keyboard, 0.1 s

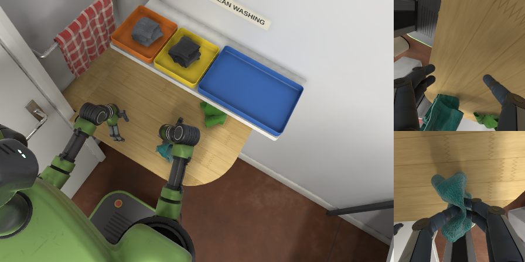R 13 1145 387, 3 100 5, 88 -1 -48, 0, tips 0 -7 141, 12 10 145, -12 9 144. L -201 1217 469, 32 93 -19, 16 14 98, 89, tips 0 54 145, 12 -53 147, -12 -53 146. Base. Camera 1284, 11 93 36, 99 -11 0

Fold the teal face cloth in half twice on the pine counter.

R> a9 r1 s1 e1
